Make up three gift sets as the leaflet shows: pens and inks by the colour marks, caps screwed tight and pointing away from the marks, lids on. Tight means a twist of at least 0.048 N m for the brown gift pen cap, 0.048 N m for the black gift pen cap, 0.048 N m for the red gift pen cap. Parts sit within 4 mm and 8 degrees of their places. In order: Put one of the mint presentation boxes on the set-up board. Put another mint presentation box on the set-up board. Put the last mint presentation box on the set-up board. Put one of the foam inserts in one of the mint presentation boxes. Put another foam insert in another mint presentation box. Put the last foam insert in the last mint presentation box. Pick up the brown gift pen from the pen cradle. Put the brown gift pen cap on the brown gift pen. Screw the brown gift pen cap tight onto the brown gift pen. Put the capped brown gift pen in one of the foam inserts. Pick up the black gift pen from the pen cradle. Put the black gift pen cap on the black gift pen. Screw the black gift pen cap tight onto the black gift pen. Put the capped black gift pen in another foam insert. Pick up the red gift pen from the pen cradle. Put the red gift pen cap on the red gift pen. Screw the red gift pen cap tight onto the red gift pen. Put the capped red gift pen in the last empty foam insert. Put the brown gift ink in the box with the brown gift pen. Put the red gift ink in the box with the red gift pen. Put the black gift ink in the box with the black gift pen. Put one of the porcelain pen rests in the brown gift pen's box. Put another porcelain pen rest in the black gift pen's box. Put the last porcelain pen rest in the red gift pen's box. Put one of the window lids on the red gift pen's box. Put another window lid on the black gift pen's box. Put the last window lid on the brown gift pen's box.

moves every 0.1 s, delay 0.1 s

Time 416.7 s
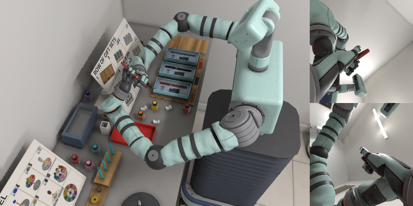C553 R485712424464509407556422471000t554581566i519543564m504545567e537700518 L484689437533406491453492412000t546416565i519462547m504463545e507730362

Ri500501500m500500499 Lt502501501
R501498500m500500499 Lt505502501
R501498500500500500500i500500499 Lt507503501
Ri500499498m500499498 Lt506503501
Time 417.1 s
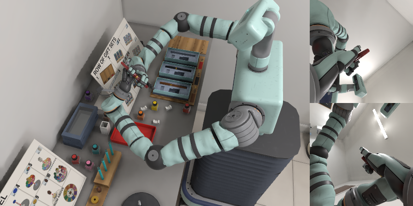C553 R485712424464509407556422471000t554581567i519544566m504545566e537700518 L484689437533406491454492412000t548417566i519462547m504463545e507730362

hold
R501499501i500500499m500499500
R501499502i500502502m500502504
R501500503m500502505
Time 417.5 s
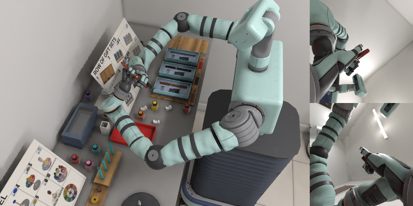C553 R485712425464509407556422471000t554581567i519543565m504544565e537700518 L484689437533406490453492412000t553419567i519462547m504463545e507730362

R501500503i500504505m500503507
R501500503i500504504
R501500503i500505506m500503505 Lt497498500
R501500503i500504505 Lt495497499
